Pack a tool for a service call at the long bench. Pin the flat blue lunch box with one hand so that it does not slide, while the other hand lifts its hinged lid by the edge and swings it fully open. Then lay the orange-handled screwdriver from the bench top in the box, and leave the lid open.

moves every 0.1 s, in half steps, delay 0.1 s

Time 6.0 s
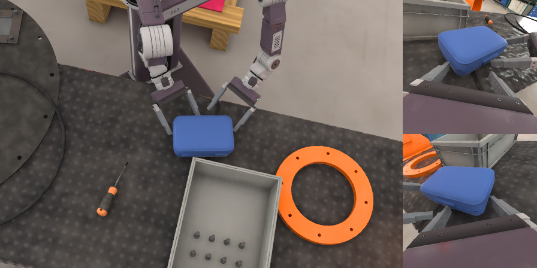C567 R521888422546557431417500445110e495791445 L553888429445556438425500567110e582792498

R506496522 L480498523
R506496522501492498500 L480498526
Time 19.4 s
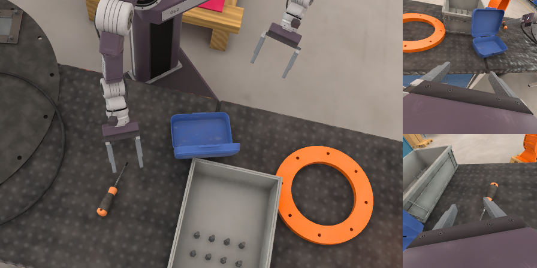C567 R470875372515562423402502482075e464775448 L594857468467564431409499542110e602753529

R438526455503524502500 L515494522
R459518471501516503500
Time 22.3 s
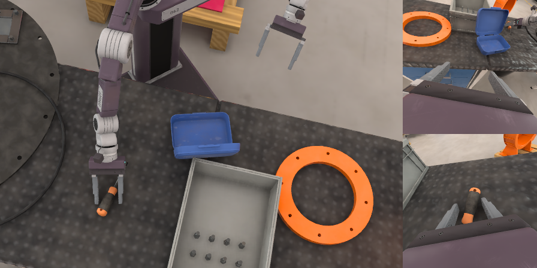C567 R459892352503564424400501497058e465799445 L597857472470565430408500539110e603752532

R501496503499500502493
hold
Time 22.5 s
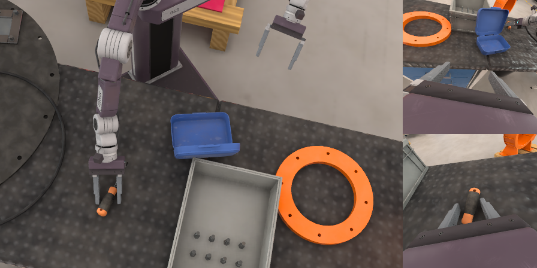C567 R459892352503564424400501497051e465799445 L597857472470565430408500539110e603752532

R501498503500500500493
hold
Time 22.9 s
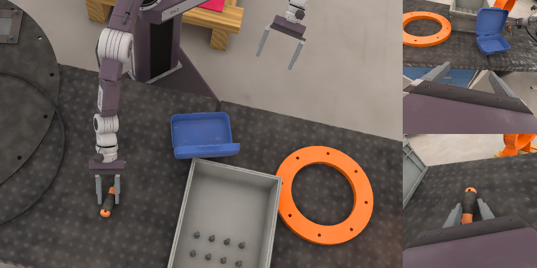C567 R459892352503564424400501497037e465799445 L597857472470565430408500539110e603752532

R501496503498500499493
hold
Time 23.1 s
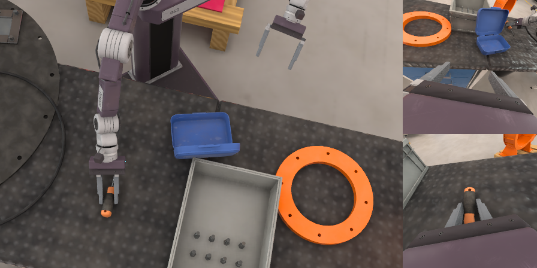C567 R459892352503564423400501497034e465799445 L597857472470565430408500539110e603752532

R499498502500500500493
hold
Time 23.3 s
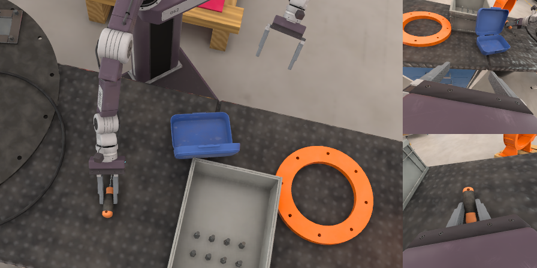C567 R459892352503564423400501497033e465799445 L597857472470565430408500539110e603752532

R501496503500500500493
R501496503500500500504
hold
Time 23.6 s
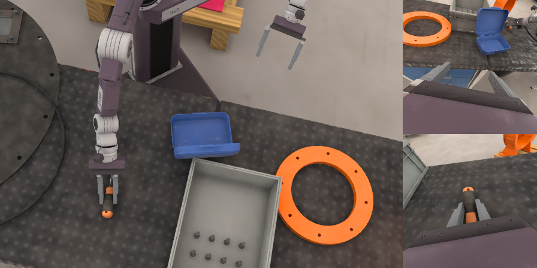C567 R459892352503564423400501497033e465799445 L597857472470565430408500539110e603752532

hold
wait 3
R501480503500500500490
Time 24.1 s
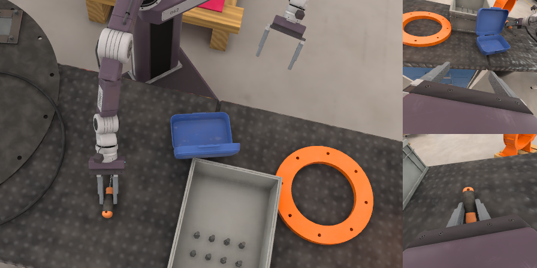C567 R459892352503564423400501497033e465799445 L597857472470565430408500539110e603752532

R501460505
R510440518500494500500 L501498503
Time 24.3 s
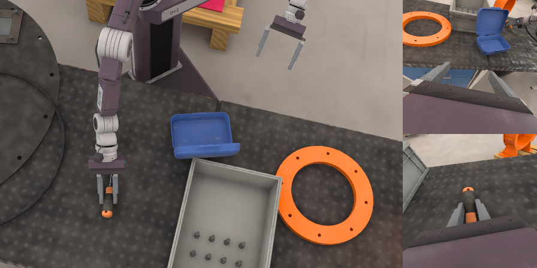C567 R459888352503564423400501497033e465795445 L597857472470565430408500539110e603752532

R522430534500488500500
R541442561500476500500
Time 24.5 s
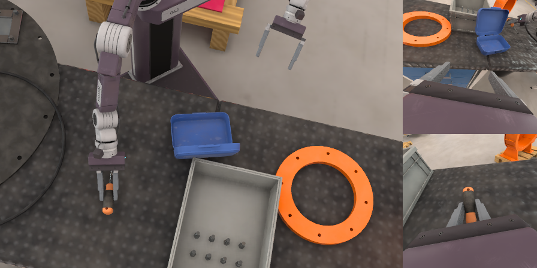C567 R461881355506564424400501493033e465786445 L597857472470565430408500539110e603752532

R557464585500466500500
R564480596498462499500
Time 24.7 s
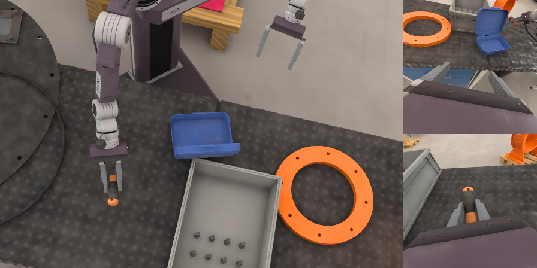C567 R466877363514564425402500482033e464779447 L597857472470565430408500539110e603752532

R565486598501462498500
R567488599501460498500
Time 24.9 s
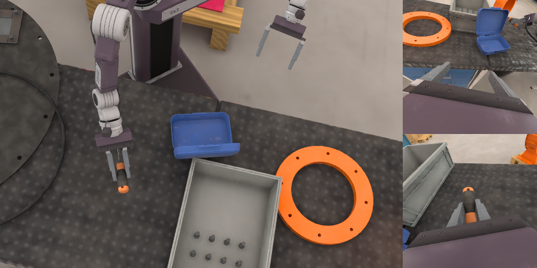C567 R473876373524564427405500469033e463774449 L597857472470565430408500539110e603752532

R570488599501460498500
R571486597501462498500
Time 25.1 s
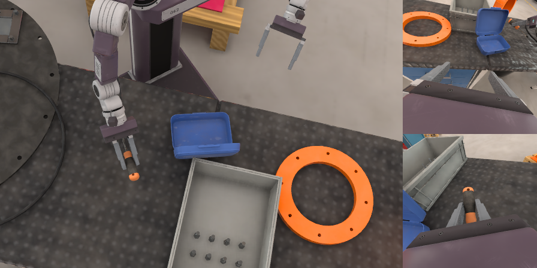C567 R480875383534564431410500456033e462770450 L597857472470565430408500539110e603752531

R574486595501462498500
R579486590499464497500
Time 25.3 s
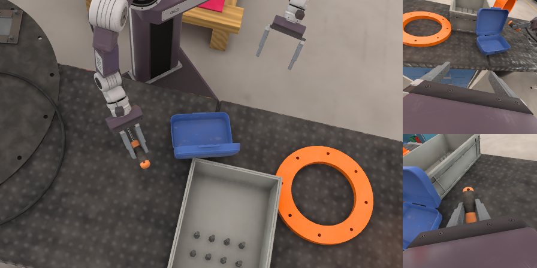C567 R487873393542564436416500445033e463768452 L597857472470565430408500539110e603752531

R584486586499466497500
R590488576500466500500
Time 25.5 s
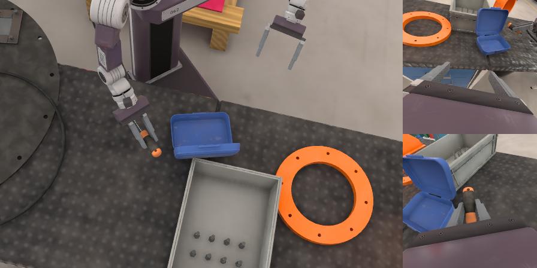C567 R496872402550564441423500436033e464766452 L597857472470565430408500539110e603752531

R600492563500466500500
R607498547501468498500
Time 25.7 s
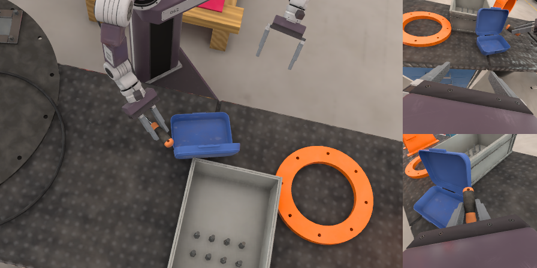C567 R506871408556564447432500427033e469764452 L597857472470565430408500539110e603752531

R611504533501468498500
R613508517500468500500
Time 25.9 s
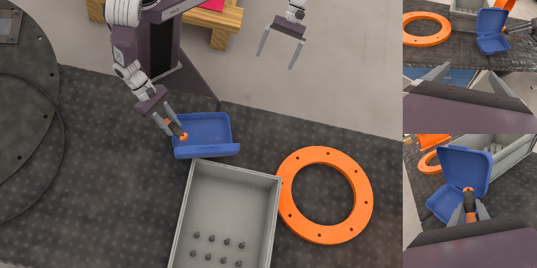C567 R518871411562564454440501420033e476765451 L597857472470565430408500539110e603752531

R613512508498470499500
R607512503498472499500
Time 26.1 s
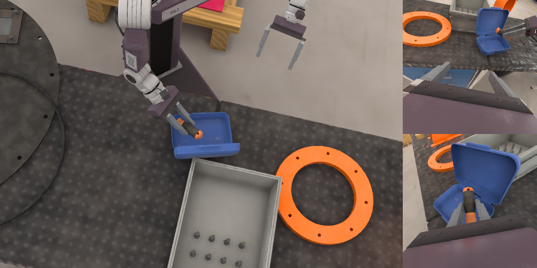C567 R530873412566564461449500414033e484767450 L597857472470565430408500539110e603752531

R597512501500474500500
R576508501500480500500
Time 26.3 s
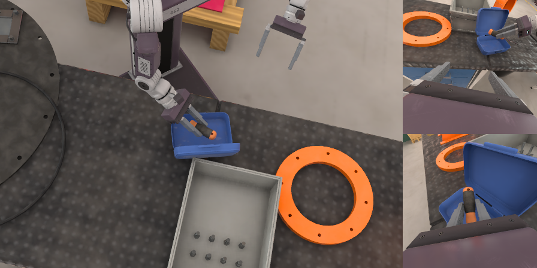C567 R540874412570564468458500409033e490769449 L597857472470565430408500539110e603752532

R552506503498486499500
R525500501498492499500
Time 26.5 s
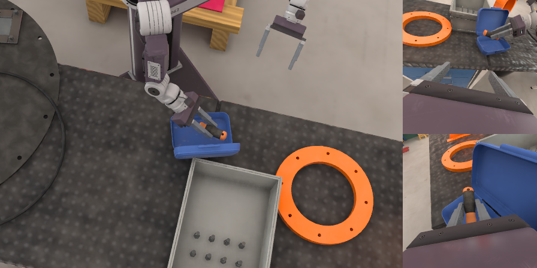C567 R546875412571564471463500407033e494771449 L597857472470565430408500539110e603752532

hold
R499498502
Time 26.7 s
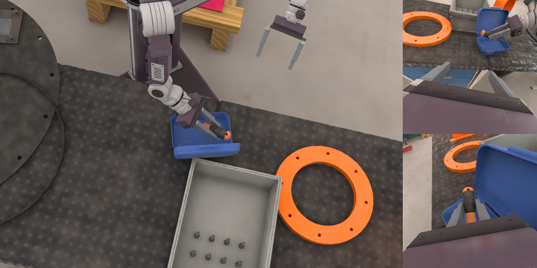C567 R548875412572564472464500407033e494771449 L597857472470565430408500539110e603752532

hold
hold
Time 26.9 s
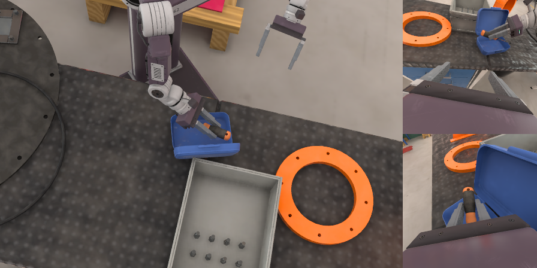C567 R547875412572564472464500407033e494771449 L597857472470565430408500539110e603752532

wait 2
R497498501
hold
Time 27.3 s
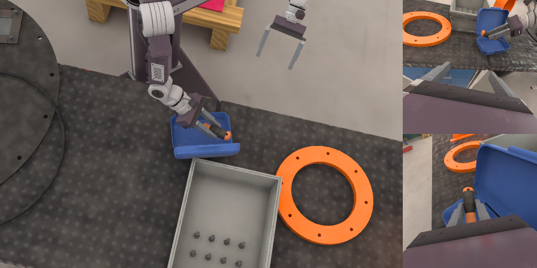C567 R547875412572564472464500407033e494771449 L597857472470565430408500539110e603752532

hold
hold
R498516503500494500500
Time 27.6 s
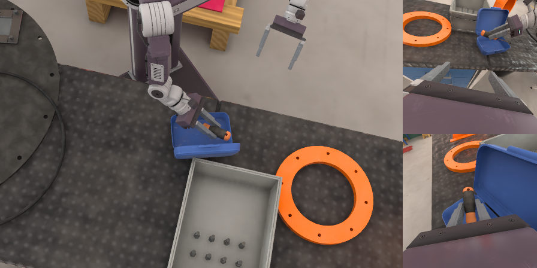C567 R547875412572564472464500407033e494771449 L597857472470565430408500539110e603752532

R496536502500490500500
R496550502500492500500
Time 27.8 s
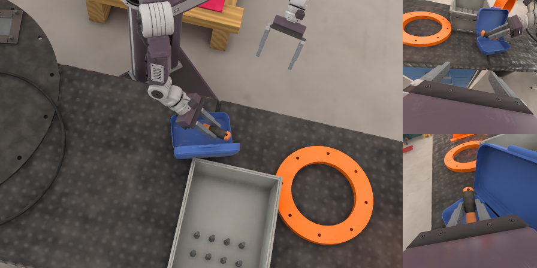C567 R547878412573564474467500406033e493775448 L597857472470564430408500539110e603752532

R499554502500496500500
R499546502
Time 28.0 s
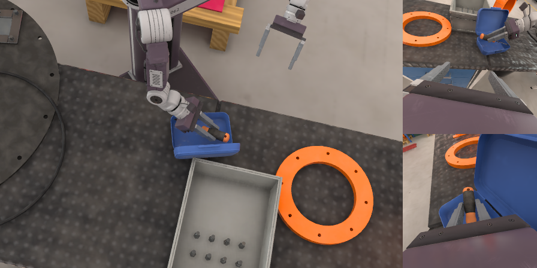C567 R547884412573564476469500405033e493781446 L597857472470565430408500539110e603752532

R498532503
R498514503
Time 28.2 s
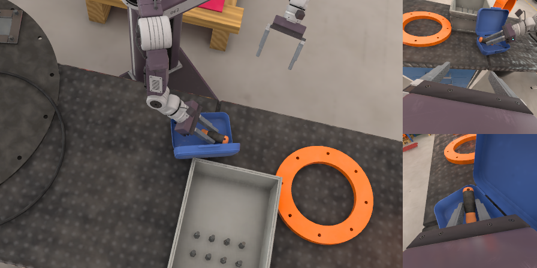C567 R547889412574563477470500405033e493785445 L597857472470565430408500539110e603752532

R498504503
hold
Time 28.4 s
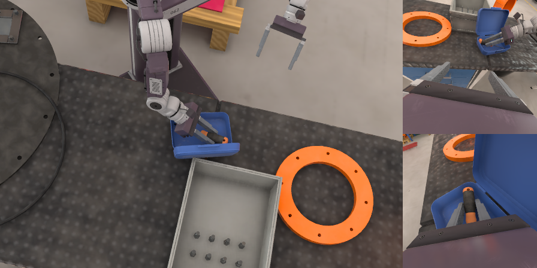C567 R547890412573564477470500405033e493785445 L597857472470565430408500539110e603752532

hold
R498498503500500500511
hold
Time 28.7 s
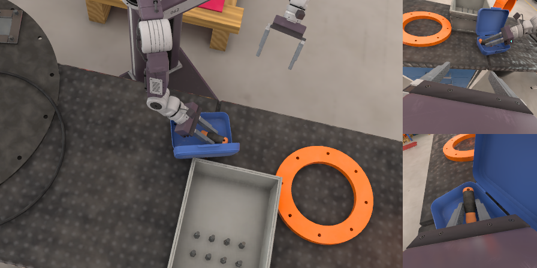C567 R547890412573564477470500405033e493785445 L597857472470565430408500539110e603752532

hold
hold
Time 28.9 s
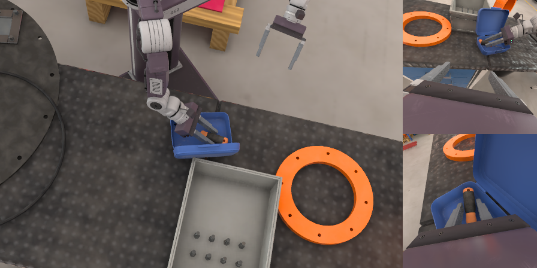C567 R547890412573564477470500405044e493785445 L597857472470565430408500539110e603752532

R497488501
R494474503
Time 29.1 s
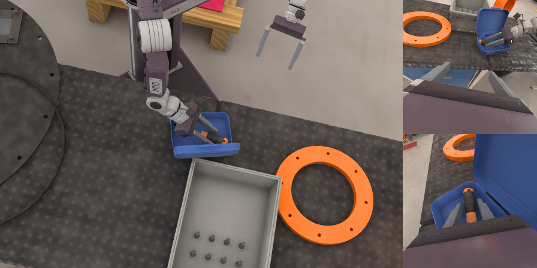C567 R547890412573564477470500405044e493784445 L597857472470565430408500539110e603752532

R485456505
R479438508
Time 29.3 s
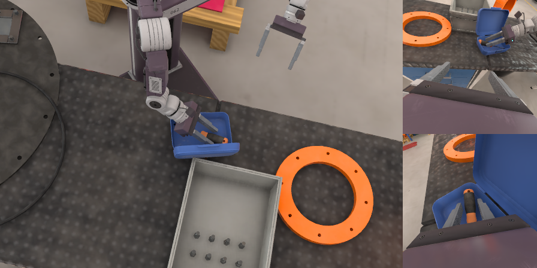C567 R546887412573564477470500405044e492780446 L597857472470565430408500539110e603752532

R470424512501500498511
R459416515
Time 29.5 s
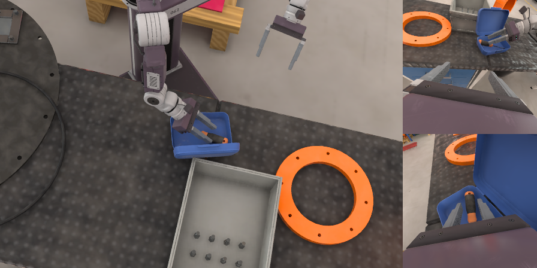C567 R543879413573564476469500405044e489773448 L597857472470565430408500539110e603752532

R449416519500500500525
R447420520
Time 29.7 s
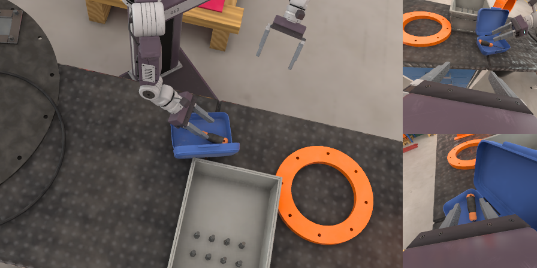C567 R538870414573564476469500405067e485764451 L597857472470564430408500539110e603752532

R453432517500498500507
R465450512
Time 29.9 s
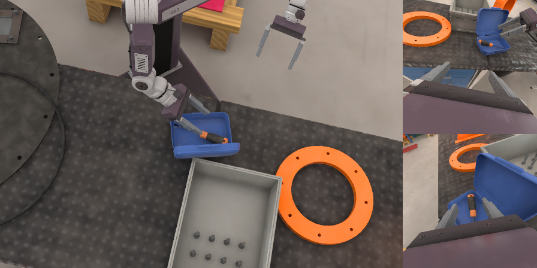C567 R533862416573564476469500405076e481758455 L597857472470564430408500539110e603752532

R479472508
R491488504
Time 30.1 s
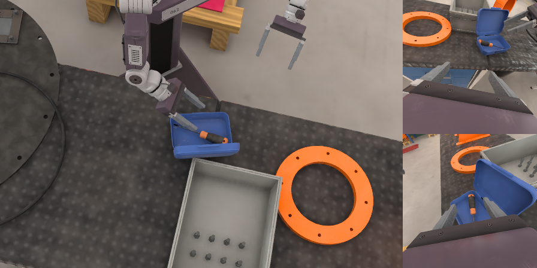C567 R530858417573564476469500405076e479755457 L597857472470564430408500539110e603752532

hold
hold
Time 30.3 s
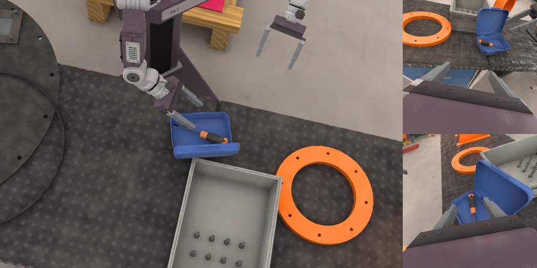C567 R529857417573564476469500405076e479755457 L597857472470565430408500539110e603752531

hold
hold
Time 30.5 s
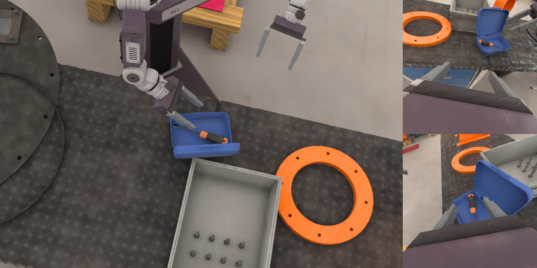C567 R529857417573564477470500405076e479755457 L597857472470565430408500539110e603752531

hold
R501498503
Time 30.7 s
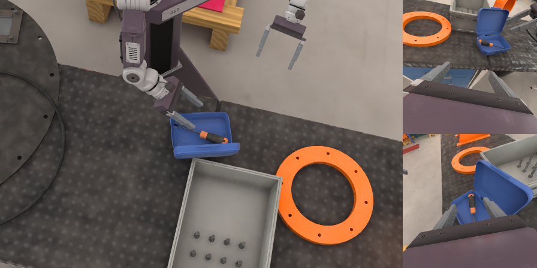C567 R529857417573564477470500405076e479755457 L597857472470565430408500539110e603752532

hold
hold
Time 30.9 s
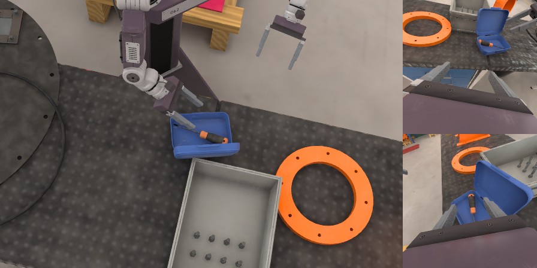C567 R529857417573564477470500405076e479755457 L597857472470565430408500539110e603752532

hold
hold
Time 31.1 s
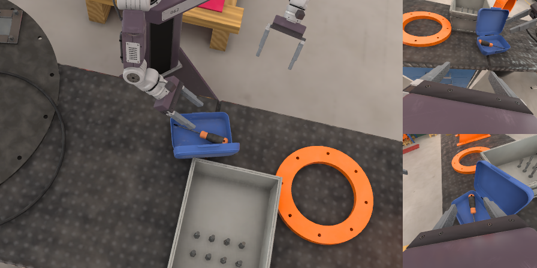C567 R529857417573564477470500405076e479755457 L597857472470565430408500539110e603752532

done
